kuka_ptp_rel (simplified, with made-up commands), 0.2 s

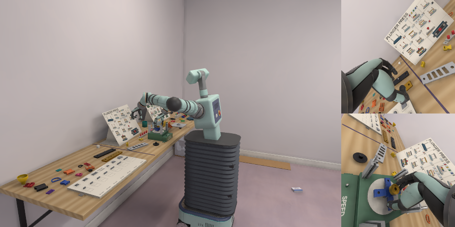R joints 68 37 -51 116 78 -95 67, 466 9 114, -1 0 -100, 72 69 -1, 39, tips 13 15 105, 21 68 106, 6 66 106. L joints 134 112 -115 122 103 -69 57, 469 385 252, 0 0 -100, -100 0 0, 21, tips 14 -16 91, 14 -63 91, 6 -37 62. Torso joints 189. Base. Camera -418 1828 687, 38 -90 -22, -92 -39 1

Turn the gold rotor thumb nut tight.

R: PTP_REL {A1 1.62, A2 -2.59, A3 -0.06, A4 -5.21, A5 0.09, A6 1.86, A7 -4.42}
R: GRIP(35.1)
L: PTP_REL {A1 -0.03, A2 0.38, A3 -0.04, A4 -0.06, A5 0.08, A6 0.13, A7 -0.47}
L: GRIP(21.5)
